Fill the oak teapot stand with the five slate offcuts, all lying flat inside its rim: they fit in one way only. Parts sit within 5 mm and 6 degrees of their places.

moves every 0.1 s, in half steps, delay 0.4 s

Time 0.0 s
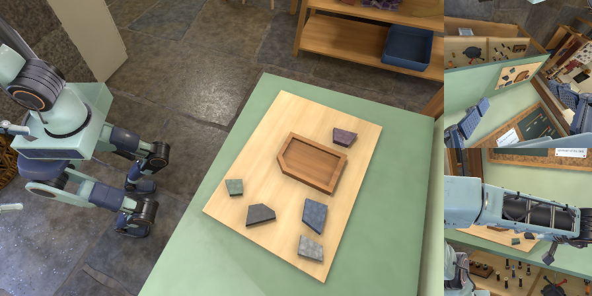C558 R394607309580554524492469595138e313544373

hold
B501501500
B504504500
B509509500
B513514500
B517518500
B521521500
B525525500
B528528500
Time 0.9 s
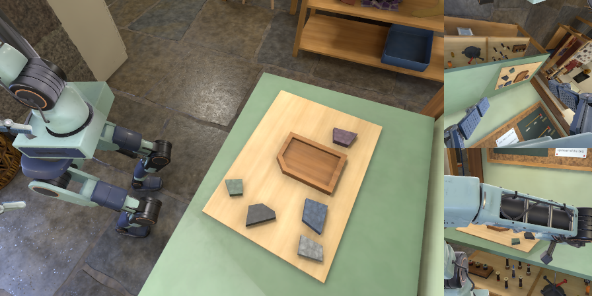C558 R396607310580554524492469595138e315544375

B530531500
B532533500
B535535500
B537537500
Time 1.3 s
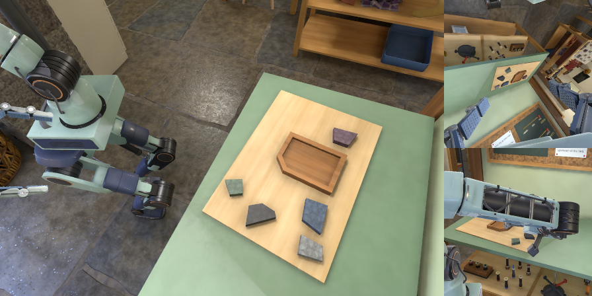C558 R405607319580554524492469595138e325544383

B538538500
B537538501
B537538501
B537537500
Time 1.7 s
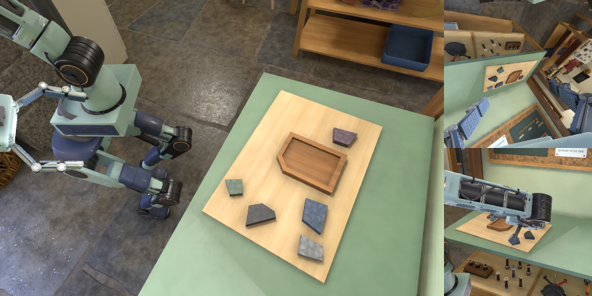C558 R420607332580554524492469595138e339544396

B535535500
B533534500
B531532500
B529530500
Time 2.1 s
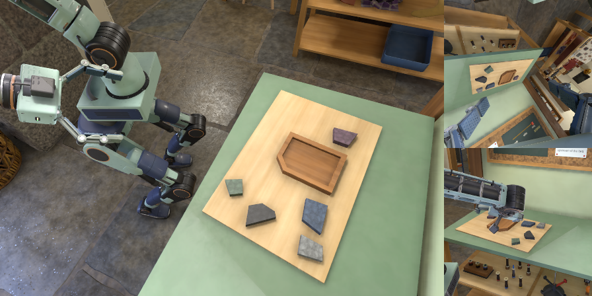C558 R435607346580554524492469595138e357544412

B526526500
B523523500
B519519500
B515515500
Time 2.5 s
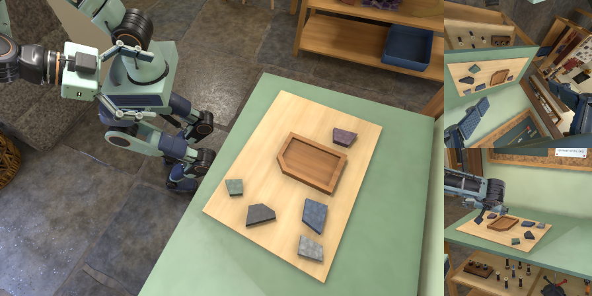C558 R453607362580554524492469595138e372544426

B511511500
B506507500
hold
hold
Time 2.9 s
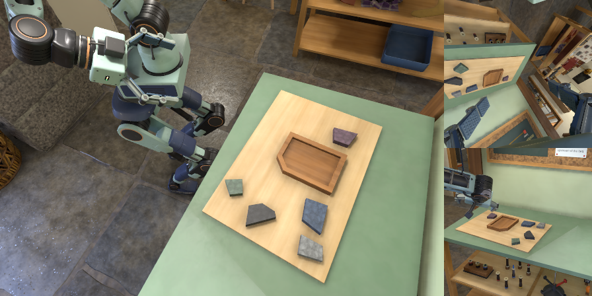C558 R464607372580555524492470595138e383544436

hold
hold
hold
hold
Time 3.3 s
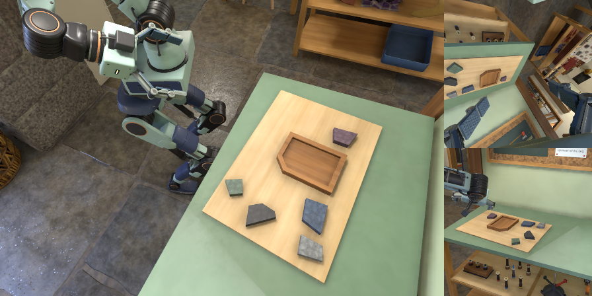C558 R467607375580555524492470595138e387544439

R504498500498500501500
R512492497498498504500
R520488495496496505500
R528484493495494508500
R538480494493494509500e542476489
R551474495492492510500e552472490
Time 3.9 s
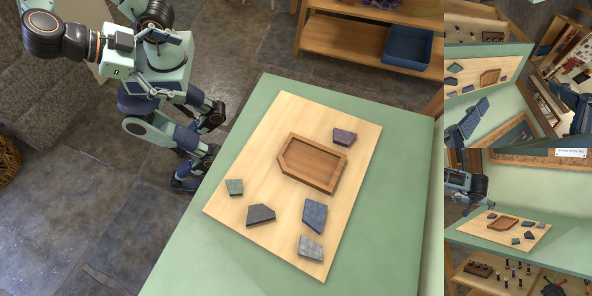C558 R467607374580555524492470595138e387544439

R562472498490488511500e557472487
R570470500488486512500e563472488
R579470500483484510500e571472495
R576470487468482509500e579472504
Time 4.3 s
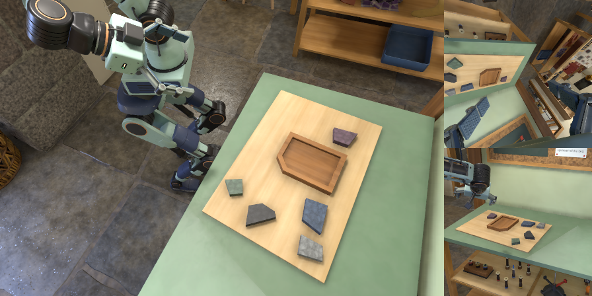C558 R473604373576560525490473596138e393540437

R564474462450476506500e583476514
R551478442437468507500e585480517
R547484430433464509500e584484513
R550490424433458512500e586488504
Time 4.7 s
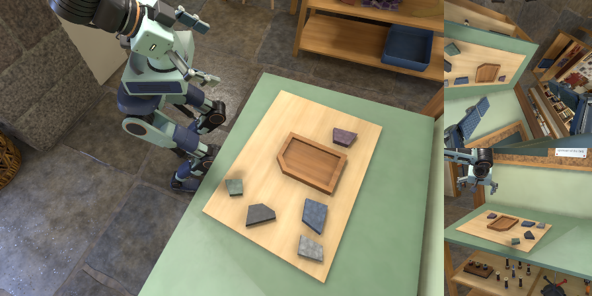C558 R488597373568569526482481597138e407534435

R553500422435454516500e590494495
R557510420439450518500
R558520417442448520500e587508474
R563532414446442523500e582514463
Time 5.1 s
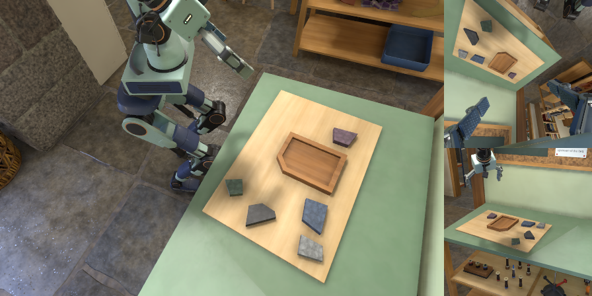C558 R499593364560579511464515592138e426529437

R561544415451442522500e578520451
R558556414455440522500e572526445
R555566416459440522500e563532437
R550576417465442519500e552538432
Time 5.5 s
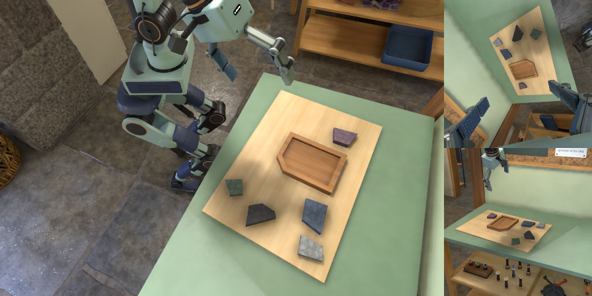C558 R513594345548587489427546551138e447530434

R546584417468442517500e547542426
R538586424471444515500e535544426
R531588428474446511500e523546426
R525588429476450507500e514550426
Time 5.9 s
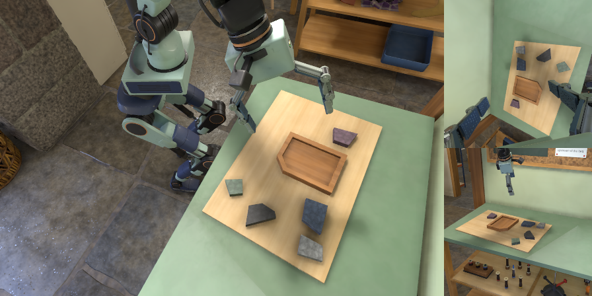C558 R525604329540590481409541504138e464536421

R520586432477454504500e505550427
R514580438480458502500e497550432
R509572446482464501500e491548438
R504568449483468499500
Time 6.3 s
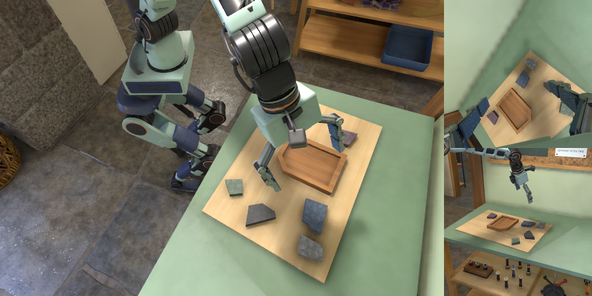C558 R535625309538590478416524451138e473546403

R501558455485472498500
R497550460485476498500
R498540466486480497500
R495532473489484497500
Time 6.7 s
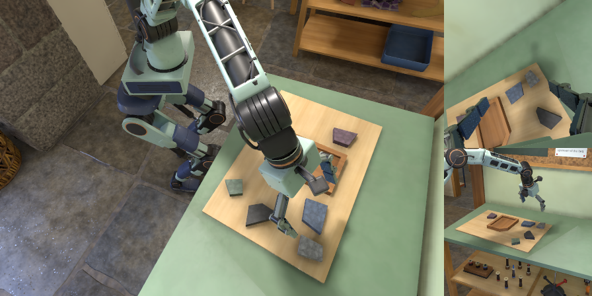C558 R539643296542588479436512424138e473558388

R496528477492488498500
R497518483495492499500
R497510490496496498500
hold
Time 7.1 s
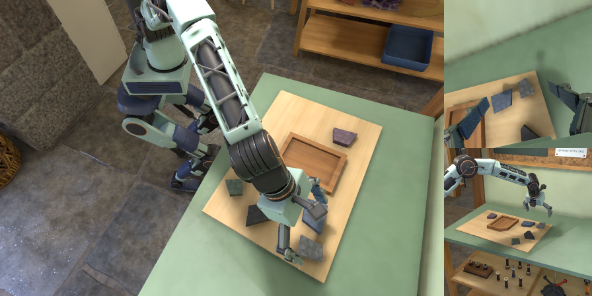C558 R539654287548585478452504412138e471567378

hold
R500498500
hold
R502502499500500500460
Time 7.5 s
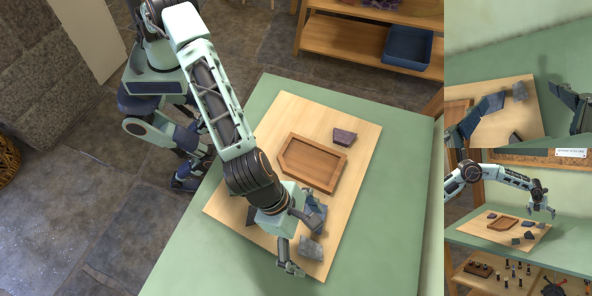C558 R538659283550584478458501409138e469571374

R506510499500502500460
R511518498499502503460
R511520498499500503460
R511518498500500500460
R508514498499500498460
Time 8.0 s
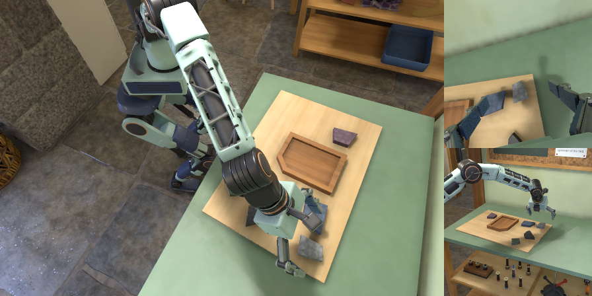C558 R538659283551583477458501409138e469571374

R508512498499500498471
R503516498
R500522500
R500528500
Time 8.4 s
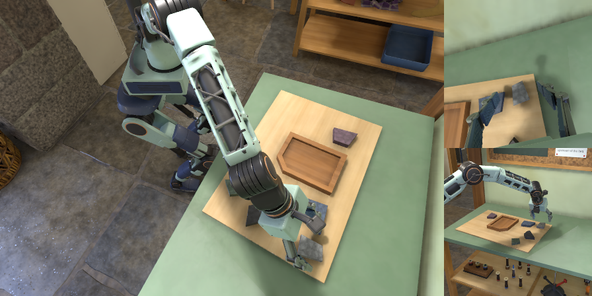C558 R540663283550584477458500409089e471573373

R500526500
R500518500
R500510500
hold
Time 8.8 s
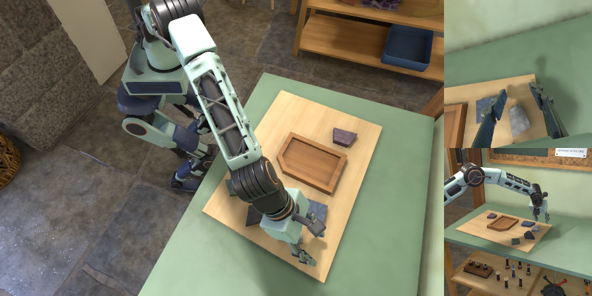C558 R541666282550583477458500409060e471575372

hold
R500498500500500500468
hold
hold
